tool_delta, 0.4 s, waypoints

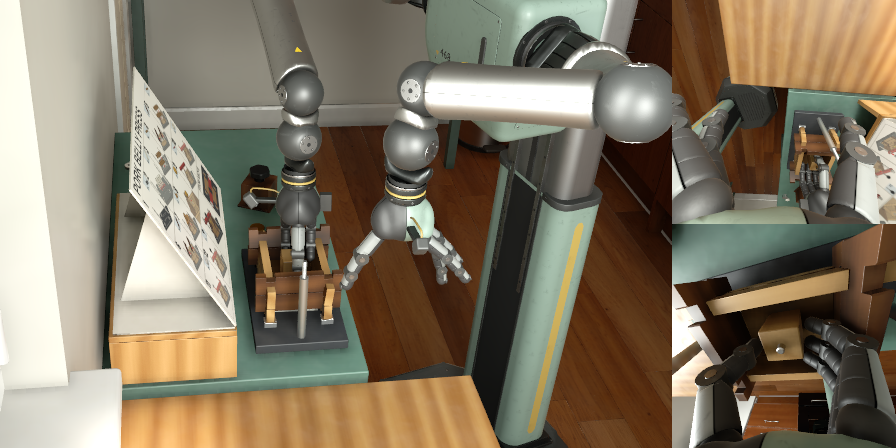R -9 989 1384, 3 99 -13, -2 13 99, 48, tips 0 -34 145, 23 32 147, 0 32 147, -23 30 147. L 142 855 1163, 0 100 0, -99 0 -17, 126, tips 0 76 145, 23 -102 129, 0 -74 147, -23 -102 129. Base. Camera 1078, 3 55 84, 100 -6 0

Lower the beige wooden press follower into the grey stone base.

R504499499500501500502t500499499i500502500m500500500r500503500 L500500500500500500500t500500500i500500500m500500500r500500500 B500500500
